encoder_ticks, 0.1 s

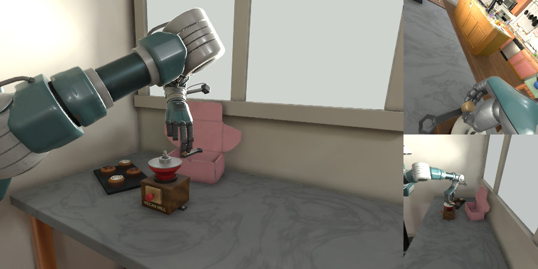R joints 123 33 -126 89 -60 112 3, 490 -214 198, 1 0 -100, -76 -65 -1, 15, tips 15 31 124, 24 62 126, 6 61 125, -10 43 56, -22 42 51. Torso joints 655. Base. Camera -106 -576 398, 87 44 -23, 46 -89 1
3445,2419,614,3055,1363,3323,2080,15,15,31,124,24,62,126,6,61,125,-10,43,56,-22,42,51,655,0,0,2048

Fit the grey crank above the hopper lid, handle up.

3478,2436,631,3143,1329,3330,2035,1,17,46,120,23,54,124,6,54,122,-11,43,56,-22,42,51,655,0,0,2048
